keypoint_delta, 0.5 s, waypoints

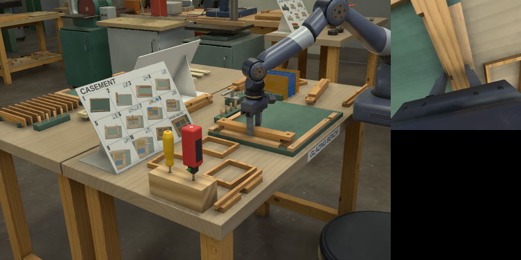R 186 596 1451, 0 100 0, -61 0 -79, 45. Base. Camera 642, -2 38 93, 100 4 0

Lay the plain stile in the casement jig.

R499500500509500513491500489 B500500500
